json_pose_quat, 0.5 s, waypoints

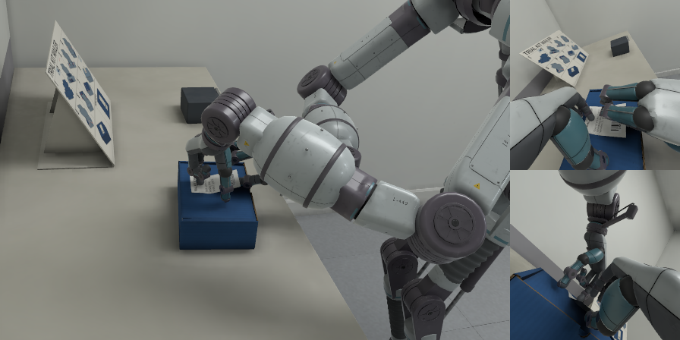R 659 105 114, 76 -27 -59, 61 0 79, 30, tips 23 30 152, 30 80 155, 6 80 155. L 709 145 100, -16 0 -99, -56 82 9, 47, tips 21 -11 153, 22 -103 154, 9 -54 93. Base. Camera 819 1204 772, -16 -85 -50, -99 13 10
{"right": {"position": [0.659, 0.105, 0.114], "rotation": [0.395, 0.670, 0.589, 0.221], "gripper": 0.030, "thumb": [0.023, 0.030, 0.152], "index": [0.030, 0.080, 0.155], "middle": [0.006, 0.080, 0.155]}, "left": {"position": [0.709, 0.145, 0.100], "rotation": [0.077, 0.296, -0.952, -0.024], "gripper": 0.047, "thumb": [0.021, -0.011, 0.153], "index": [0.022, -0.103, 0.154], "middle": [0.009, -0.054, 0.093]}, "base": [0.000, 0.000, 0.000]}

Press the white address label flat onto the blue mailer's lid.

{"right": {"position": [0.625, 0.107, 0.114], "rotation": [0.393, 0.670, 0.590, 0.220], "gripper": 0.028, "thumb": [0.019, 0.032, 0.153], "index": [0.030, 0.081, 0.155]}, "left": {"position": [0.708, 0.145, 0.089], "rotation": [0.086, 0.298, -0.950, -0.043], "gripper": 0.051, "thumb": [0.021, -0.012, 0.153], "index": [0.021, -0.113, 0.154], "middle": [0.009, -0.054, 0.094]}}
